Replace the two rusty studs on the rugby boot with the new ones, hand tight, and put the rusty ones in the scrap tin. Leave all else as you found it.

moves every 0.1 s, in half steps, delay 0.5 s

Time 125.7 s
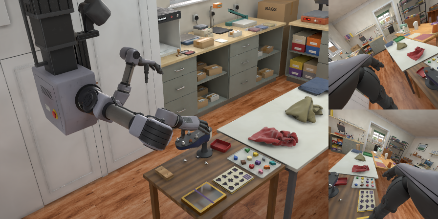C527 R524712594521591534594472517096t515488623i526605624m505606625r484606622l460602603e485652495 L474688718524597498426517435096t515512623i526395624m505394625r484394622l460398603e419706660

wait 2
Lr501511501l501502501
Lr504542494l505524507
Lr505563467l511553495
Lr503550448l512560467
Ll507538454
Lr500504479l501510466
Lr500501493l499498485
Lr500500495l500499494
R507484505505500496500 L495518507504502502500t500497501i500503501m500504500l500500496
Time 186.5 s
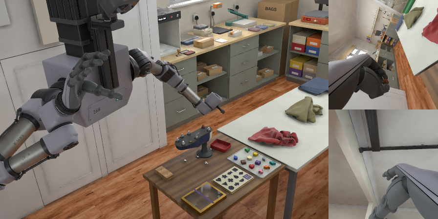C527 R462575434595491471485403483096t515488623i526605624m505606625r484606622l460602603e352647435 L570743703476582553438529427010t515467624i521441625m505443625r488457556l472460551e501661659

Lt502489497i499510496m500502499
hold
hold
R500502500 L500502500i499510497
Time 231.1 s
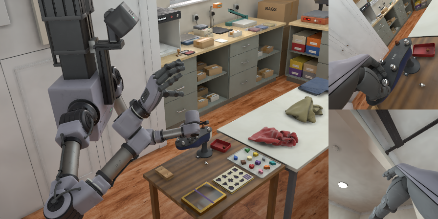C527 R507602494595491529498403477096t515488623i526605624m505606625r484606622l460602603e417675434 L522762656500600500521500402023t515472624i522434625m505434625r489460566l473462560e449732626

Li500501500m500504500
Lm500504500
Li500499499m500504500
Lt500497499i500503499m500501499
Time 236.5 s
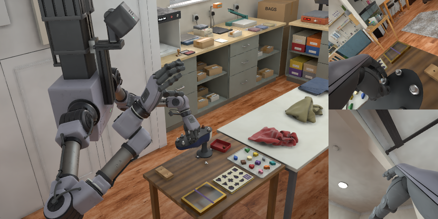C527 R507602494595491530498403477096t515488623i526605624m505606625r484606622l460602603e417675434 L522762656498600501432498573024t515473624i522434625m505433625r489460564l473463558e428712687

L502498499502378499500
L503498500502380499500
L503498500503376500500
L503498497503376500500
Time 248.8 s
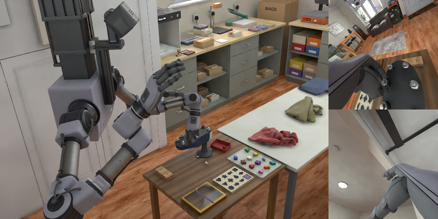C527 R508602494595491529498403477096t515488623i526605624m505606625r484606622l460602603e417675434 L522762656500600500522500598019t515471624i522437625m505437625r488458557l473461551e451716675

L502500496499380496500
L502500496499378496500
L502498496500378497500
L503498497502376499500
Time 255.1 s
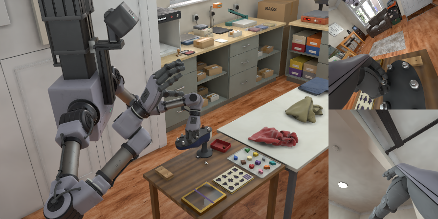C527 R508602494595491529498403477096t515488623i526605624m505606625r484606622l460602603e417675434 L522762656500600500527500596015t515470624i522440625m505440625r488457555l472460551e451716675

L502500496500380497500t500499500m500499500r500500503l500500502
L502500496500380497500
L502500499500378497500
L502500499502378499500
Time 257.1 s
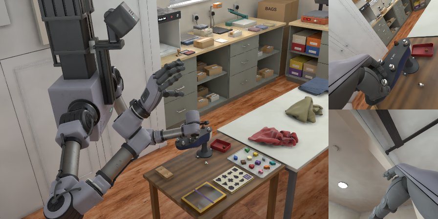C527 R508602494595491529498403477096t515488623i526605624m505606625r484606622l460602603e417675434 L523762656500600500521500402024t515473624i522434625m505433625r489460566l473462559e449732625

Lt500496500i499506500m500504500
Lt500501500i499506500m500504500
Li500501499m500504500
Lm500505500
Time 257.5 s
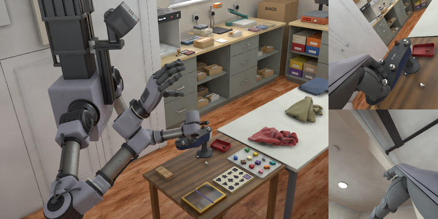C527 R507602494595491529498403477096t515488623i526605624m505606625r484606622l460602603e417675434 L523762656500600500521500402017t515469624i522438626m505437625r489460566l473462559e449732625

Lt501494498i499506498m500501499
Lt501485496i499511497m500504497r500500497l500500498
L500500497500506500500t502482495i499512497m500506496
L500500497500532500500t501484495r500500497l500500497
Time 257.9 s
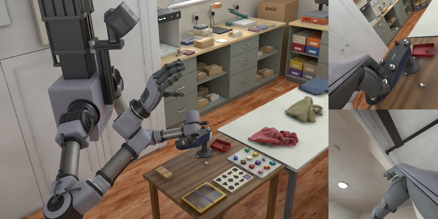C527 R508602494595491529498403477096t515488623i526605624m505606625r484606622l460602603e417675434 L523762656500600500521500402014t515470625i521441626m505441625r489460566l473462559e449732625

L499500498498560501500r500500497
L499500498498586501500i499512496m500507497l500500498
L499502498500602500500t502484495i499513495m500508497r500500497l500500498
L499500498499608498500t502481493i499514494m500509496r500500497l500500498
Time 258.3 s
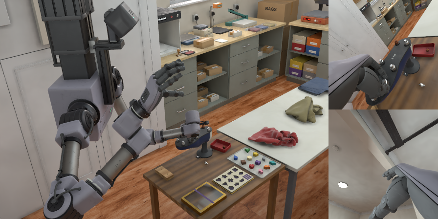C527 R508602494595491529498403477096t515488623i526605624m505606625r484606622l460602603e417675434 L523762656500600500519500402010t515467624i521442626m505441625r489460564l473462558e449732625

L499500498499612498500t503479492i499515494l500499498
L499500498499610498500r500499497l500499498
L497500500499610498500l500499498
L497500500499610498500l500499498
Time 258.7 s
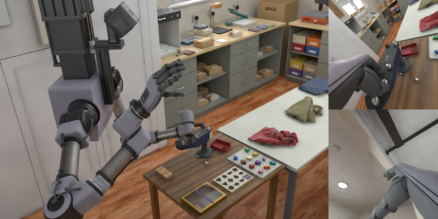C527 R508602494595491530498403477096t515488623i526605624m505606625r484606622l460602603e417675434 L523762656499600500474500403010t515467624i521442626m505441625r489460561l473462555e436735628

L497500500499610498500r500499499
L498500501498610501500
L498500501498610501500
L498500501498612501500
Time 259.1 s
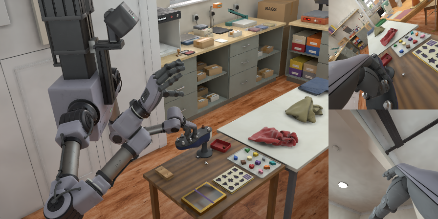C527 R507602494595491530498403477096t515488623i526605624m505606625r484606622l460602603e418675434 L523762655499600500413500451009t515467624i521443626m505442625r488459557l473461553e421733648

L498500501496612501500
L500500503497610503500
L500500503498610501500
L500500503497610500500
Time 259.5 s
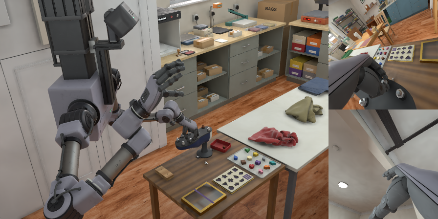C527 R507602494595491530498403477096t515488623i526605624m505606625r484606622l460602603e418675434 L522762655499600501407499536009t515467624i521443626m505442624r488458556l472461551e421719678

L501500502498610501500
L501500502498598501500
L500498500500584503500
L500498500500550503500
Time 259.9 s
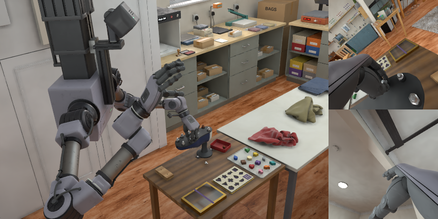C527 R507602494595491529498403477096t515488623i526605624m505606625r484606622l460602603e417675434 L522762656500600501451499587009t515467624i521443626m505442624r488458556l472461551e435712686

L502498499501520502500
Lt502478492i499515494m500507497r500499500l500499500
hold
Lt501486496i499510497m500504499
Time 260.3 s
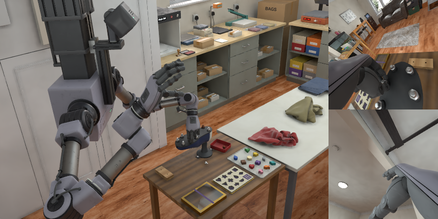C527 R508602494595491529497403477096t515488623i526605624m505606625r484606622l460602603e417675434 L522762656501600499522500598009t515467624i521443626m505442624r488458556l472461551e452717674

L500500500500498500500t500495499i500503499m500501499
L500500500500496500500t500501500i500499500m500500499r500501500l500501500
L500500500500496500500m500499500
L500500500500496500500i500499500m500499500
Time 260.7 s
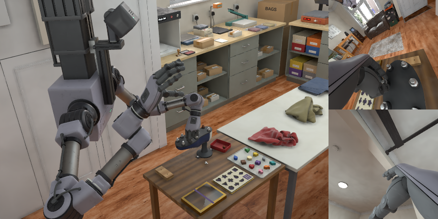C527 R507602494595491529498403477096t515488623i526605624m505606625r484606622l460602603e417675434 L522762656500600500536500593009t515467624i521443626m505442624r488457556l472460551e455717671

L500500500500496500500t500500499m500499500
L500500500500490500500t500502500i500497500m500497500
L500500500500462500500t500506500i501492499m500493500r500501503l500501502
L500500500500430500500m500494500r500501505l500501504
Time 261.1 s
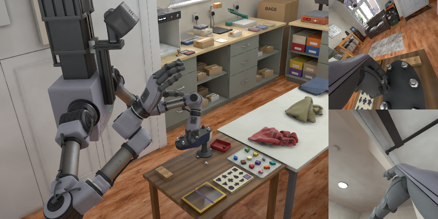C527 R507602494595491529498403477096t515488623i526605624m505606625r484606622l460602603e417675434 L522762656500600500534500594013t515469624i521441626m505441625r488458556l472460551e455717671

L498502501500404500500t500503500r500501505l500501505
L499500498500386500500t500499500i500499500m500499501r500501506l500501505
L499500498500380500500r500501505l500501504
L499500496499376498500
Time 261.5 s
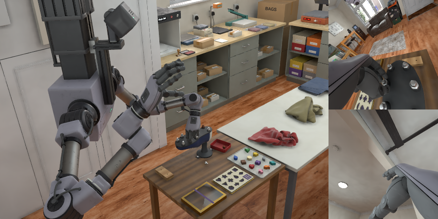C527 R508602494595491530498403477096t515488623i526605624m505606625r484606622l460602603e417675434 L522762656500600500516500599022t515473624i522436625m505436625r488459558l473461552e452717674

L501500494499380496500r500500502l500500502
L502500496500378497500l500500501
L503500497500378497500
L503498500503378497500
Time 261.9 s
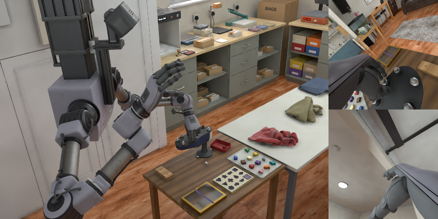C527 R507602494595491530498403477096t515488623i526605624m505606625r484606622l460602603e418675434 L522762656498600501441498581025t515473624i522433625m505434626r489460565l473463558e433712686

L502498499503376500500
L502500499503378500500
L502500499503376500500
L500500500503376500500
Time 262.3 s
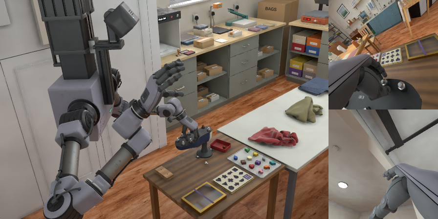C527 R507602494595491529498403477096t515488623i526605624m505606625r484606622l460602603e417675434 L523762655499600499400499507024t515473624i522433625m505434626r489460566l473463559e419722673

L500500500504378502500
L501500502503378503500
L502498499501388502500
L501498502504408502500
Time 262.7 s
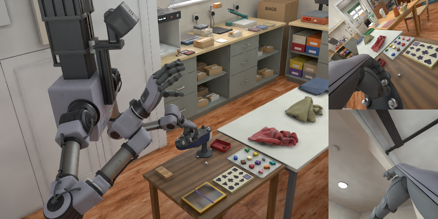C527 R507602494595491529498403477096t515488623i526605624m505606625r484606622l460602603e417675434 L523762656500600499423499437024t515473624i522433625m505434626r489460566l473463559e425735640

L500498500503444503500
hold
hold
hold
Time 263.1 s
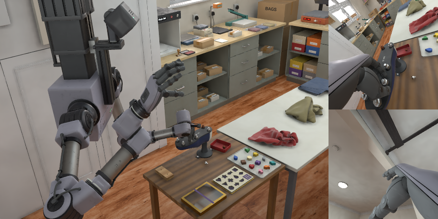C527 R508602494595491529497403477096t515488623i526605624m505606625r484606622l460602603e417675434 L523762656501600499504499400024t515473624i522433625m505434626r489460566l473463559e442734626

Lt500499500i500501500m500502500
L500500500t500496500i500505500m500506500
Lt500496500
Lt500496500i500505500m500506500
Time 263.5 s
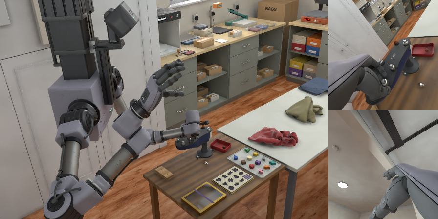C527 R507602494595491529498403477096t515488623i526605624m505606625r484606622l460602603e417675434 L523762656500600500520500402024t515473624i522433625m505434626r489460566l473463559e449732625

Lt500496500i500505500m500506500
Lt500496500i500505500m500501499
Lt500501500i500501500m500502499
Lt501492497i500504498m500506497r500500499l500500499
Lt501485495i499507497m500509496r500500497l500500497
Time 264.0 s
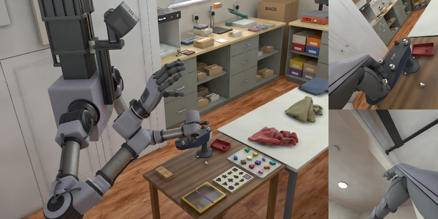C527 R507602494595491529498403477096t515488623i526605624m505606625r484606622l460602603e417675434 L523762656499600500520500402015t515469624i522438625m505439626r489460566l473463559e449732625

Lt501485495i499508497m500509496
L500500500500504500500r500500497l500500497
L500500500500530500500r500500497l500500498
L500500500500560500500l500500498
L499500498499588498500r500500497l500500498
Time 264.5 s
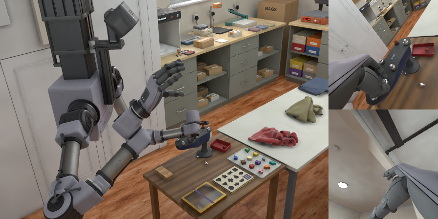C527 R507602494595491529498403477096t515488623i526605624m505606625r484606622l460602603e417675434 L523762656499600500520500402011t515467624i522441625m505442625r489460565l473463558e449732625

L500500500499602498500t501485495i499508497l500499498
L499500498499606498500t502483494i499509497m500510496r500499497l500499498
L499500498500610500500t502481493i499510496l500499498
L500500500500610500500t502480492i499511496m500511495r500499498
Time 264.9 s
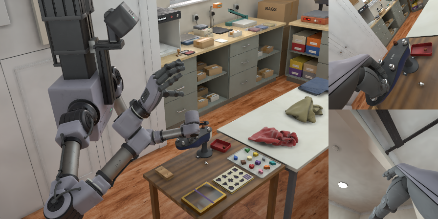C527 R507602494595491529498403477096t515488623i526605624m505606625r484606622l460602603e417675434 L523762656499600500499500400010t515466624i522441625m505442625r489460561l473463555e444733626

L499500498499610498500r500499498l500499499
L499500498499612498500l500499499
L499500498497608500500
L499500498497610500500
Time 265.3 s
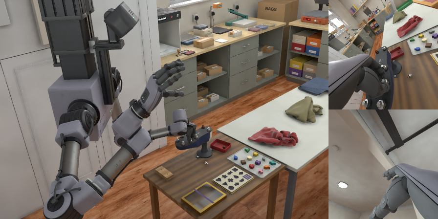C527 R507602494595491530498403477096t515488623i526605624m505606625r484606622l460602603e418675434 L523762656499600500431499427009t516466624i522441625m505442625r488459558l473462553e427735636

L499502498497608500500
L499502498498610501500
L497500500497610503500
L497500500497608503500
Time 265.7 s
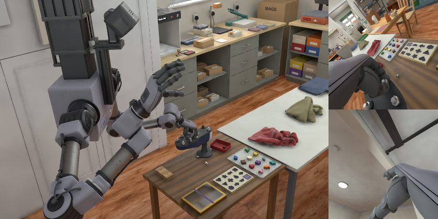C527 R507602494595491530498403477096t515488623i526605624m505606625r484606622l460602603e418675434 L522762656499600501401500489009t515466623i522441625m505443625r488458556l472461551e419727664

L498500501497608503500
L497500500498610501500
L499500498497610500500
L499500498498598501500
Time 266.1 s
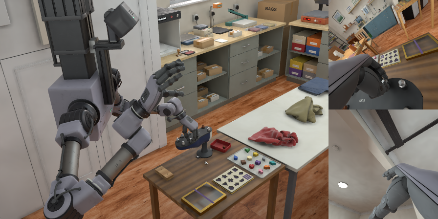C527 R508602494595491529498403477096t515488623i526605624m505606625r484606622l460602603e417675434 L522762656500600501429499570009t515466623i521441625m505443625r488458556l472460551e427713686

L499500498498582501500
L499500498501550502500
L499500498501520502500
hold
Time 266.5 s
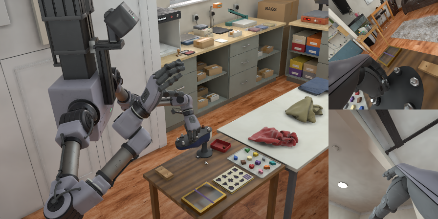C527 R508602494595491529497403477096t515488623i526605624m505606625r484606622l460602603e417675434 L522762656500600500498500600009t516466623i521441625m505443625r488458556l472460551e445715680

hold
L499500498500496500500t501484495i499507498m500507497r500499500l500499500
L499500498500494500500t500495499i500503499m500503499l500499500
L499500498502492499500t500501500i500499500m500499500r500501500l500501500
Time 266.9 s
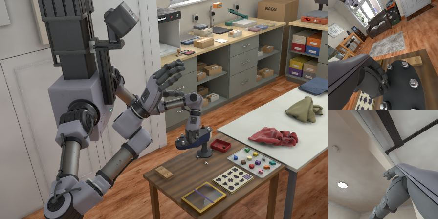C527 R508602494595491529498403477096t515488623i526605624m505606625r484606622l460602603e417675434 L522762656500600500537500593009t516467623i521442625m505443625r488458556l472460551e455717671

Lr500501500l500501500
L500500500500494500500i500499500m500499500
L500500500500488500500t500500499i500499500m500499500
L500502500500462500500t500502500i500497500m500497500
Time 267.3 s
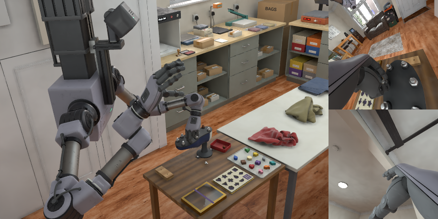C527 R508602494595491529498403477096t515488623i526605624m505606625r484606622l460602603e417675434 L522762656500600499536501593010t515467624i521441625m505443625r488458556l472460551e455717671

L500502500500430500500t500504500i500495500m500492499r500501503l500501502
L498502501501402502500t500505500i500495500r500501505l500501504
L497500500500388500500t500503500m500495500r500501505l500502505
L499500498500380497500t500500501m500499501r500501506l500501505
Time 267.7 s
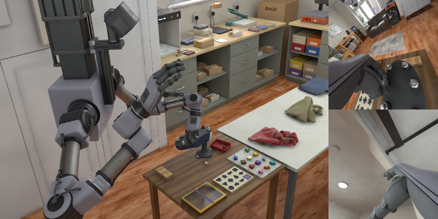C527 R508602494595491529498403477096t515488623i526605624m505606625r484606622l460602603e417675434 L522762656500600500532500595014t515469624i522440625m505441625r488458556l472461551e454717672

L500500497500378497500r500500505l500500504
L502498496500378497500i500499500r500500504l500500503
L503498495499380496500t500499500
L502498496500376497500
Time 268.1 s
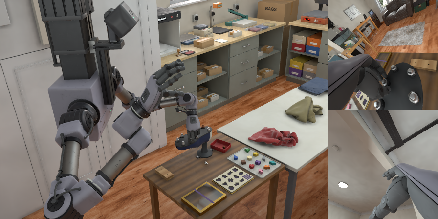C527 R508602494595491530498403477096t515488623i526605624m505606625r484606622l460602603e417675434 L522762656499600501470499595025t515474624i522435625m505434625r489460560l473462555e438713684

L502500499502376499500
L503500500502378499500
L503500500503378497500
L502498499503380500500
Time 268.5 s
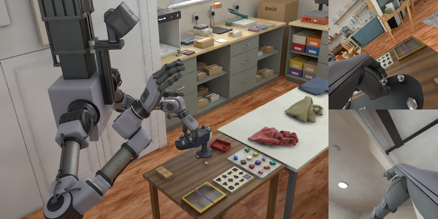C527 R508602494595491529498403477096t515488623i526605624m505606625r484606622l460602603e417675434 L522762656499600500408499539024t515473625i522434625m505434626r489460566l473463559e421718680

L502498499504376502500
L503498500504378502500
L502498499503380500500
L500498500503388500500
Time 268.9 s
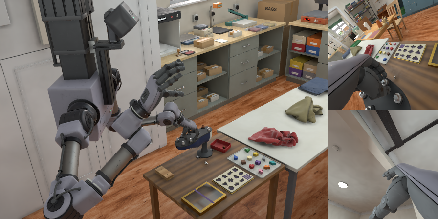C527 R507602494595491529498403477096t515488623i526605624m505606625r484606622l460602603e417675434 L523762656500600499411499455024t515473624i522434625m505434626r489460566l473463559e421733648

L500498500503404503500
L500498500503442503500
L500498500501478502500
hold
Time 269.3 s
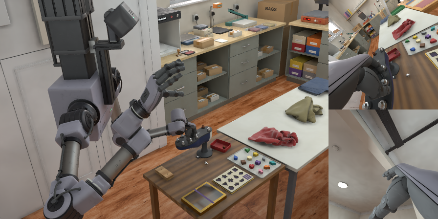C527 R507602494595491529497403477096t515488623i526605624m505606625r484606622l460602603e417675434 L523762656500600499466499406024t515473624i522433625m505434626r489460566l473463559e438735627

hold
Lt500498500m500502500
Lt500495500i500504500m500506500
Lt500495500
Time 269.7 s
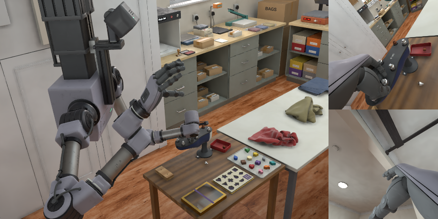C527 R508602494595491529497403477096t515488623i526605624m505606625r484606622l460602603e417675434 L523762656500600500520500402024t515473624i522434625m505434626r489460566l473463559e449732625

Lt500495500m500506500
Lt500495500i500504500m500506500
Lt499500500m500501500
Li500504500m500500499
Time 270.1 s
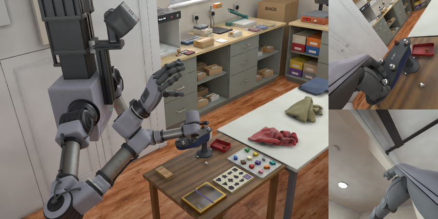C527 R508602494595491529498403477096t515488623i526605624m505606625r484606622l460602603e417675434 L523762656500600500520500402022t515472624i522434625m505435626r489460566l473463559e449732625

Lt500494499i500501500m500505498
Lt502485496i500504499m500509497r500500498l500500499
Lt502481494i499507498m500511496r500500497l500500497
L500502500500506500500i499507497
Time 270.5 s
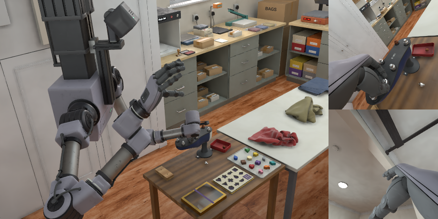C527 R507602494595491529498403477096t515488623i526605624m505606625r484606622l460602603e417675434 L523762656500600500520500402014t515468625i522439625m505440626r489460566l473463559e449732625

L501502502500532500500i499508497r500500497
L501502502500562500500t502481493m500511495r500500497l500500498
L503502500499588498500t502479492i499509497m500511495l500500498
L504502499499604498500t502477491i499510497m500511495r500500497l500500498
L504500499499614498500t500476490i499511496l500499498
L507500499500616497500t499476491i499513496r500499497l500499498
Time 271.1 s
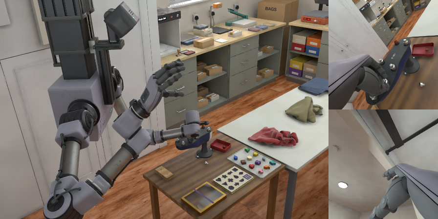C527 R507602494595491529498403477096t515488623i526605624m505606625r484606622l460602603e417675434 L523762656499600500517500401010t515466625i522440625m505442626r489460563l473463557e447733625

L509500498497616497500t499477491i499514495m500506497l500499498
L506500498497612497500
L505500496499614498500r500499499l500499499
L503500495499614498500
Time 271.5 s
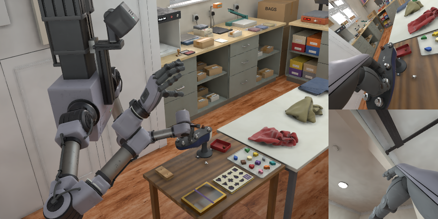C527 R507602494595491530498403477096t515488623i526605624m505606625r484606622l460602603e418675434 L522762656498600500455499411008t518465624i522439625m505445625r489460559l473463554e431735632

L502500493497600500500
L502500493497586500500r500499499l500499499
L501500492497578500500
L499500493497576500500
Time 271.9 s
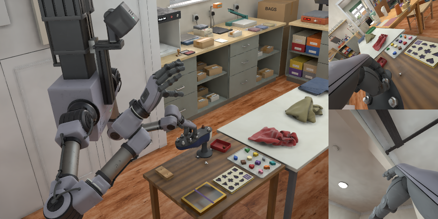C527 R507602494595491530498403477096t515488623i526605624m505606625r484606622l460602603e418675434 L522762656499600501404499471007t516465624i522439625m505446624r488459557l473461552e419730658

L499500493497574500500
L498500491497572500500
L497500493497574500500
L497500493497572500500
